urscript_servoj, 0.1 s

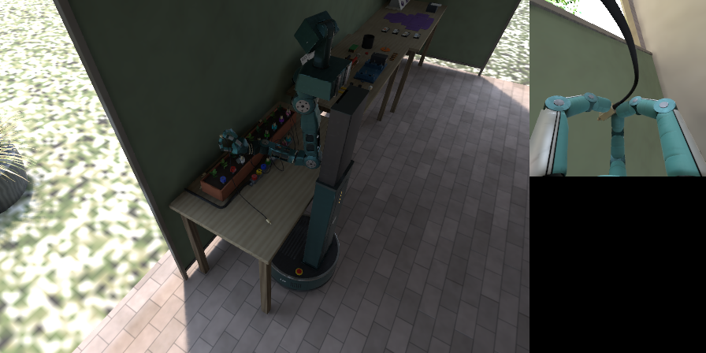R joints -14 -17 117 89 -35 -74, 417 197 1190, 52 45 73, -38 -64 67, 7, tips 0 -19 138, 6 3 135, -8 4 136. Torso joints 762. Base. Camera -397 1081 2154, 37 -57 -73, -85 -53 -1
servoj([-0.2462, -0.3012, 2.0410, 1.5517, -0.6138, -1.2956])
rq_move(243)
set_thumb([0.000, -0.019, 0.138])
set_index([0.006, 0.003, 0.135])
set_middle([-0.008, 0.004, 0.136])
set_torso([0.762])
set_base([0.000, 0.000, 0.0000])

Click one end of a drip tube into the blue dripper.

servoj([-0.4281, -0.3015, 1.9709, 1.6711, -0.4116, -1.2050])
rq_move(236)
set_thumb([0.000, 0.008, 0.117])
set_index([-0.015, -0.008, 0.110])
set_middle([0.015, -0.008, 0.109])
set_base([0.000, 0.000, 0.0005])
